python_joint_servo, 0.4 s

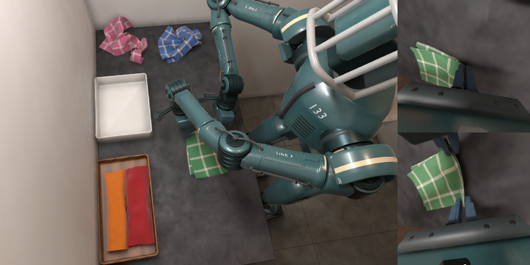R joints 73 49 -107 136 45 -59 99, 310 -89 27, 21 33 -92, 1 -94 -34, 10. L joints 82 -21 -111 49 -83 93 71, 420 -88 26, -13 34 -93, 1 -94 -34, 4. Torso joints 324. Camera 511 372 1063, -12 -40 -91, -99 15 6
right.servo_j([1.274, 0.855, -1.867, 2.368, 0.793, -1.035, 1.724])
right.gripper.move(0.010)
left.servo_j([1.431, -0.360, -1.933, 0.851, -1.455, 1.622, 1.247])
left.gripper.move(0.004)
torso.move(0.324)

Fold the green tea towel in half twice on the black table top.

right.servo_j([1.274, 0.858, -1.867, 2.369, 0.792, -1.034, 1.721])
right.gripper.move(0.018)
left.servo_j([1.432, -0.364, -1.932, 0.847, -1.454, 1.626, 1.247])
left.gripper.move(0.018)
